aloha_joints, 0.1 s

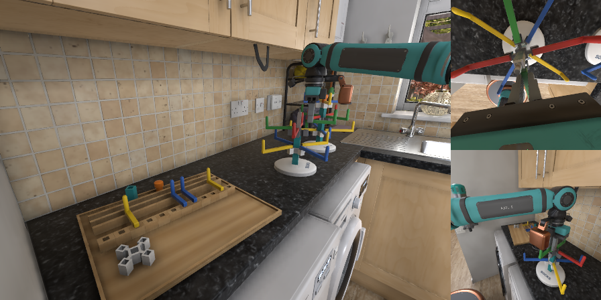R joints -3 6 76 0 98 146, 710 35 212, 0 0 -100, 61 -79 0, 11. Base. Camera 132 698 363, 85 -43 -31, -46 -89 -2
[-0.054, 0.109, 1.328, 0.000, 1.703, 2.540, 0.10, 0.000, 0.000, 0.000]

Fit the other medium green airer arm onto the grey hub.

[-0.055, 0.105, 1.354, 0.000, 1.681, 2.532, 0.00, 0.000, 0.000, 0.000]
